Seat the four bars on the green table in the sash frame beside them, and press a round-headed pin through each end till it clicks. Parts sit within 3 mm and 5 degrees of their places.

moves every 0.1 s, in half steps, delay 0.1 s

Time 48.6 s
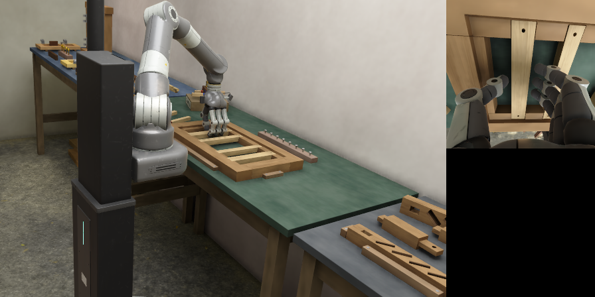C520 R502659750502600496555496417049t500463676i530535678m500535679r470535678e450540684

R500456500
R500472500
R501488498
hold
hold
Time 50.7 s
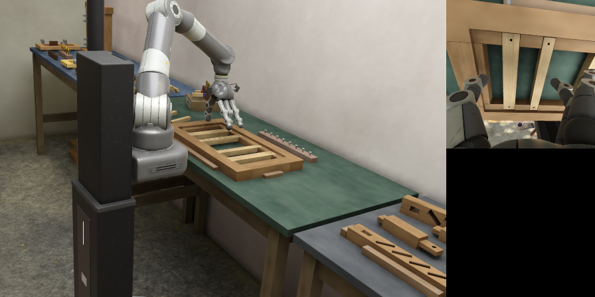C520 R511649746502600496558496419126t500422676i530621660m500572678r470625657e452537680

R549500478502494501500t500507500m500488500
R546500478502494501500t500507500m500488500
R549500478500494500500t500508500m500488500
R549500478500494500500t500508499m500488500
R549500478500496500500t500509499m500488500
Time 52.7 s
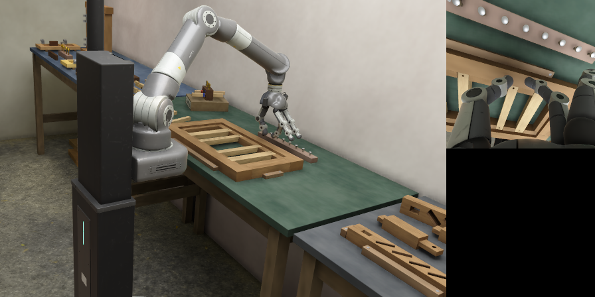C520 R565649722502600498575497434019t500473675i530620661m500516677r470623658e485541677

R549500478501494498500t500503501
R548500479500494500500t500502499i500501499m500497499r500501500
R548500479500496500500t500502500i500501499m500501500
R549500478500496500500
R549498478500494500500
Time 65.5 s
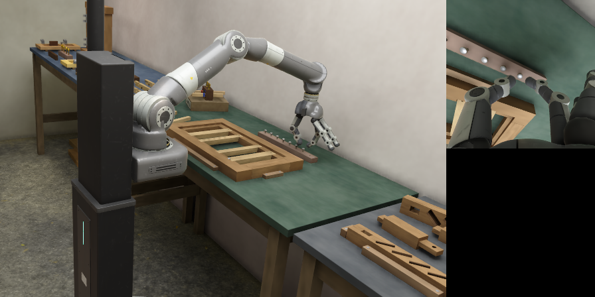C520 R599653714501600498585498448018t500478676i530625657m500520678r470624657e512559674

R500500500
R500502500
R498510499
R498520499
R500524500
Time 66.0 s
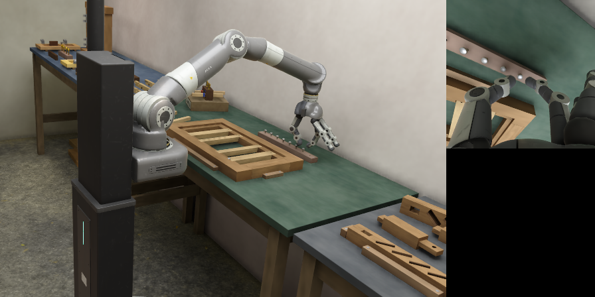C520 R599654714502600499585498448018t500478676i530625657m500520678r470624657e512558674

R500520500
R500510500
hold
hold
Rt500504500m500495500
hold
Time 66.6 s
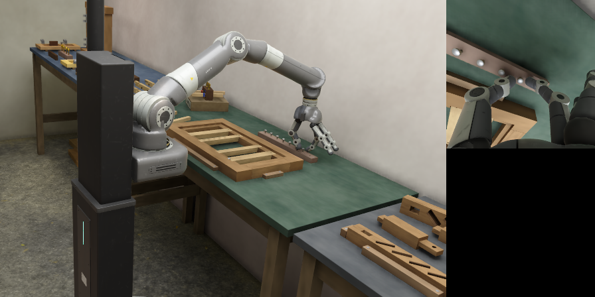C520 R599658714502600499585498448018t500478676i530625657m500520678r470624657e512560674

Rt500504500m500495500
Rt500504500m500495500
Rt500501500m500498500
Ri500497502m500497499r500498502
Ri500495505m500497498r500495504
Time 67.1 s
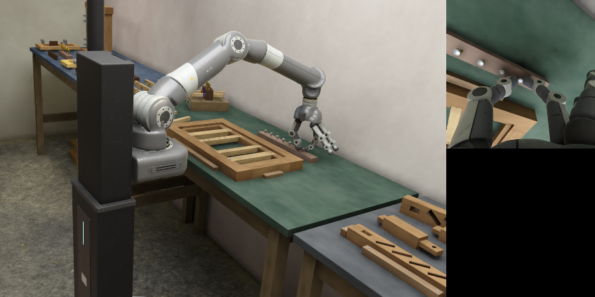C520 R599658714502600499585498448010t500482676i530625657m500515679r470624657e512560674

Rt500503499i500494505m500496498r500494505
Ri500494505r500494505
Ri500498501m500497499
hold
R500494500
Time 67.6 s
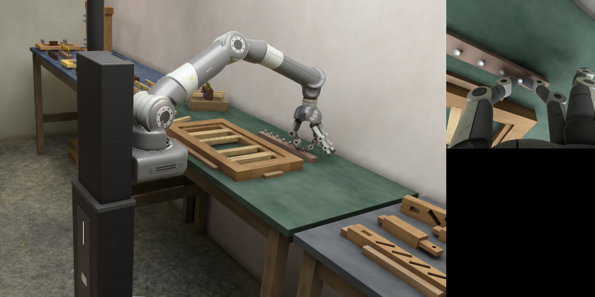C520 R599658714502600499585498448009t500482676i530614666m500514678r470617663e512560674

R500484500
R500468500
R500454500i500506496r500499501
R484454492500506500500
R454466478500518500500
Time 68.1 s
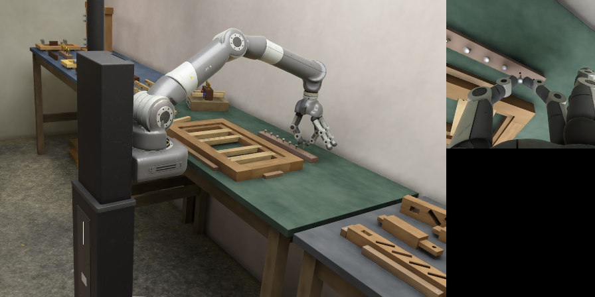C520 R599650713502600499585498447009t500482676i530617664m500514678r470616664e511557673

R430480469500526500500i500500499
R417490466497528500500i500497502e426438499
R415498462497530500500e424444498
R414500461497530500500
R418502462497530500500
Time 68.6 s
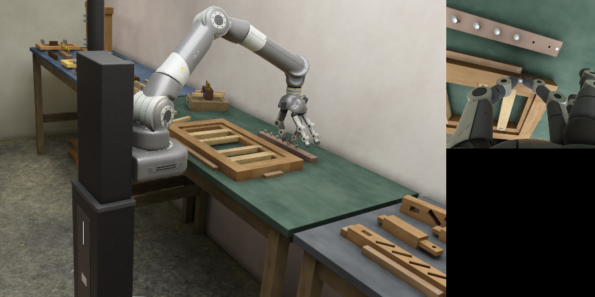C520 R578647704502600498568497427009t500482676i530616664m500514678r470616664e494541671

R427508466497526500500
R448516478497518500500
R476522491
R497518497499502502500
R502510501
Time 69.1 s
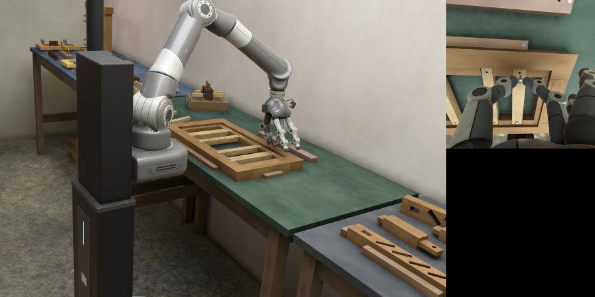C520 R564650698502600497555496417009t500482676i530616664m500514678r470616664e482533669

hold
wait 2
R500500500
hold
R497506500
R499514502
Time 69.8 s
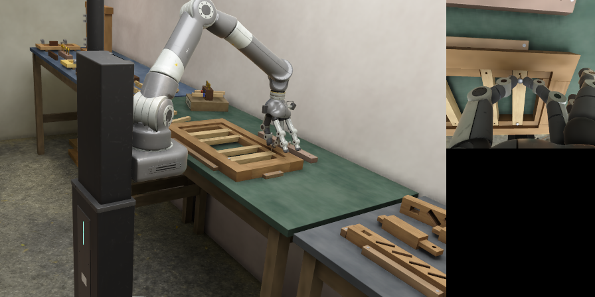C520 R564651698502600497555496417009t500482676i530616664m500514678r470616664e483533669

R500516500
R503512497
R503506497
hold
hold
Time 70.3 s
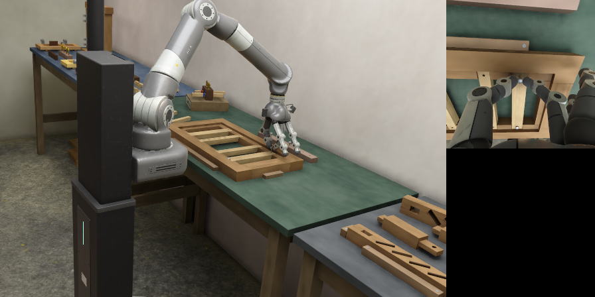C520 R564654698502600497555496417009t500482676i530616664m500514678r470616664e484534670

R500504500t500504499m500496499
R500508500t500509497i500498501m500489496r500499501
R498510499t500514494i500493505m500481492r500496503
R498510499t500515493i500492505m500477489r500494504
R500512500i500492505m500477490r500494504
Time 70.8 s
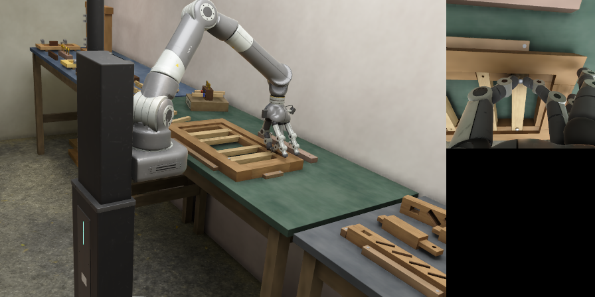C520 R564656698502600497555496417007t500484675i530612667m500514678r470614666e484535671

R500512500i500492505r500493504
Ri500492505r500492505
Ri500492504r500492504
Ri500493503m500477489r500493504
Ri500494503r500495503
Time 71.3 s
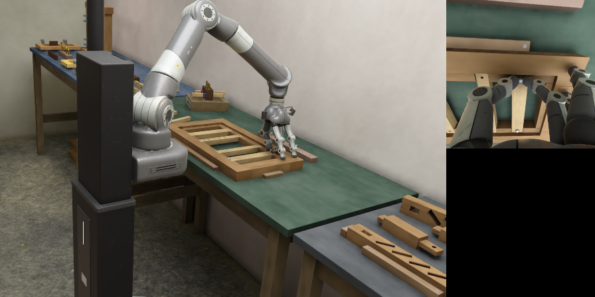C520 R564657698502600497555496416006t500484675i530599674m500514678r470602673e484535671

Rt500510496i500497501m500482492r500497502
Rt500503499i500501500m500494498r500500499
R501496498t500499500i500502499m500501500r500502499
R503482497500500500500t500498500m500502500r500503498
R502470494498500499500t500497500m500503500r500502499
R507474485497500497500i500504498m500504500r500503498
